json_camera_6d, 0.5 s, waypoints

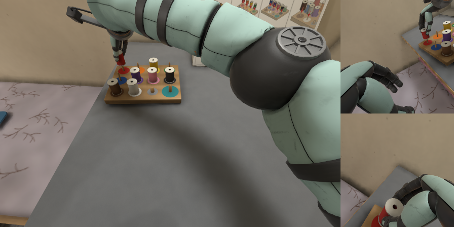R -170 -195 431, -35 53 77, 7 -81 59, 23, tips 13 20 105, 17 57 105, 3 56 105. L -365 -36 240, 32 56 76, 3 80 -60, 36, tips 13 -15 104, 18 -64 105, 3 -64 105. Base. Head 0 28. Camera 313, 0 -60 -80
{"right": {"position": [-0.170, -0.195, 0.431], "rotation": [-0.934, -0.257, -0.247, 0.067, -0.807, 0.587], "gripper": 0.023, "thumb": [0.013, 0.020, 0.105], "index": [0.017, 0.057, 0.105], "middle": [0.003, 0.056, 0.105]}, "left": {"position": [-0.365, -0.036, 0.240], "rotation": [0.946, -0.222, -0.238, 0.035, 0.796, -0.604], "gripper": 0.036, "thumb": [0.013, -0.015, 0.104], "index": [0.018, -0.064, 0.105], "middle": [0.003, -0.064, 0.105]}, "base": [0.000, 0.000, 0.000], "head": [0.000, 0.489]}

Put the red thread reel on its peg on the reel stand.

{"right": {"position": [-0.170, -0.188, 0.442], "rotation": [-0.934, -0.257, -0.246, 0.067, -0.806, 0.588], "gripper": 0.009, "thumb": [0.014, 0.035, 0.101], "index": [0.017, 0.047, 0.102], "middle": [0.004, 0.052, 0.104]}, "left": {"position": [-0.365, -0.036, 0.240], "rotation": [0.946, -0.221, -0.237, 0.035, 0.796, -0.604], "gripper": 0.037, "thumb": [0.013, -0.016, 0.105], "index": [0.018, -0.064, 0.105], "middle": [0.003, -0.064, 0.105]}, "base": [0.000, 0.000, 0.000], "head": [0.000, 0.489]}
